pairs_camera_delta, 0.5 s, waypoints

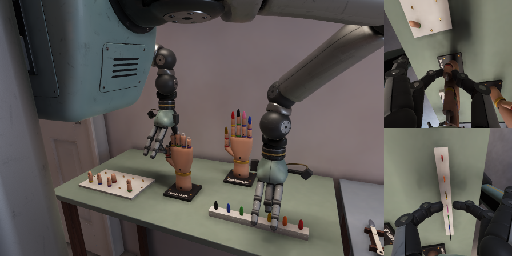R 216 220 669, 1 98 20, -44 18 -88, 16, tips 0 -18 129, 23 103 129, 0 16 131, -23 103 129. L -88 74 886, 0 97 22, 68 -16 72, 11, tips 0 14 144, 23 -82 144, 0 -14 146, -23 -87 141. Base. Camera 473, -5 -96 -27

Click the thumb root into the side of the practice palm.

R: position x=+0 y=+0 z=+0 rotation rx=+0.4 ry=+0.1 rz=-0.3 grip=-1 thumb thumb_x=+0 thumb_y=+0 thumb_z=+0 index index_x=+0 index_y=-1 index_z=+0 middle middle_x=+0 middle_y=+0 middle_z=+0 ring ring_x=+0 ring_y=+1 ring_z=+0 | L: position x=+1 y=+12 z=+3 rotation rx=+0.6 ry=-0.2 rz=-0.7 grip=-10 thumb thumb_x=+0 thumb_y=-33 thumb_z=-20 index index_x=+0 index_y=+0 index_z=+0 middle middle_x=+0 middle_y=+50 middle_z=-42 ring ring_x=+0 ring_y=-1 ring_z=+0 | base forward=+0 left=+0 turn_left=+0.0
